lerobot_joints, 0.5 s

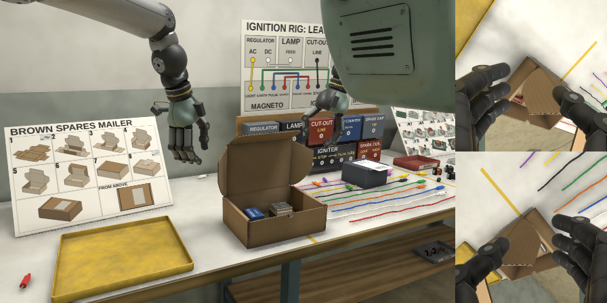R joints 102 52 -114 115 -54 0 -82, 516 -181 217, 16 28 -95, -57 -75 -32, 46, tips 0 -33 145, 23 31 146, 0 31 146, -23 31 147. L joints 90 55 -99 113 -63 -2 -87, 519 192 217, 15 -29 -94, 56 -76 32, 46, tips 0 33 145, 23 -31 146, 0 -31 147, -23 -31 147. Torso joints 842. Base. Camera -224 429 416, 89 -38 -25, -40 -92 -1
{"right_j1.pos": 101.7, "right_j2.pos": 51.8, "right_j3.pos": -114.2, "right_j4.pos": 114.8, "right_j5.pos": -54.4, "right_j6.pos": 0.0, "right_j7.pos": -81.6, "right_grip.pos": 36, "right_thumb_x.pos": 0.0, "right_thumb_y.pos": -32.7, "right_thumb_z.pos": 144.7, "right_index_x.pos": 23.0, "right_index_y.pos": 30.8, "right_index_z.pos": 146.5, "right_middle_x.pos": 0.0, "right_middle_y.pos": 30.7, "right_middle_z.pos": 146.4, "right_ring_x.pos": -23.0, "right_ring_y.pos": 30.9, "right_ring_z.pos": 146.7, "left_j1.pos": 90.0, "left_j2.pos": 54.9, "left_j3.pos": -98.6, "left_j4.pos": 112.9, "left_j5.pos": -62.9, "left_j6.pos": -1.9, "left_j7.pos": -87.0, "left_grip.pos": 36, "left_thumb_x.pos": 0.0, "left_thumb_y.pos": 32.9, "left_thumb_z.pos": 145.0, "left_index_x.pos": 23.0, "left_index_y.pos": -30.9, "left_index_z.pos": 146.4, "left_middle_x.pos": 0.0, "left_middle_y.pos": -30.5, "left_middle_z.pos": 146.7, "left_ring_x.pos": -23.0, "left_ring_y.pos": -30.7, "left_ring_z.pos": 146.8, "t1.pos": 842.3, "forward.pos": 0.0, "left.pos": 0.0, "turn_left.pos": 0.0}

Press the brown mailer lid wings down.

{"right_j1.pos": 98.8, "right_j2.pos": 29.9, "right_j3.pos": -112.5, "right_j4.pos": 99.8, "right_j5.pos": -63.5, "right_j6.pos": 7.1, "right_j7.pos": -79.9, "right_grip.pos": 36, "right_thumb_x.pos": 0.0, "right_thumb_y.pos": -32.2, "right_thumb_z.pos": 144.7, "right_index_x.pos": 23.0, "right_index_y.pos": 30.5, "right_index_z.pos": 146.5, "right_middle_x.pos": 0.0, "right_middle_y.pos": 30.9, "right_middle_z.pos": 146.4, "right_ring_x.pos": -23.0, "right_ring_y.pos": 31.7, "right_ring_z.pos": 146.4, "left_j1.pos": 91.3, "left_j2.pos": 33.4, "left_j3.pos": -101.7, "left_j4.pos": 99.2, "left_j5.pos": -71.3, "left_j6.pos": 2.0, "left_j7.pos": -84.9, "left_grip.pos": 36, "left_thumb_x.pos": 0.0, "left_thumb_y.pos": 33.0, "left_thumb_z.pos": 145.0, "left_index_x.pos": 23.0, "left_index_y.pos": -31.0, "left_index_z.pos": 146.4, "left_middle_x.pos": 0.0, "left_middle_y.pos": -29.9, "left_middle_z.pos": 146.6, "left_ring_x.pos": -23.0, "left_ring_y.pos": -30.9, "left_ring_z.pos": 146.8, "t1.pos": 842.0, "forward.pos": -0.1, "left.pos": 0.0, "turn_left.pos": 0.0}
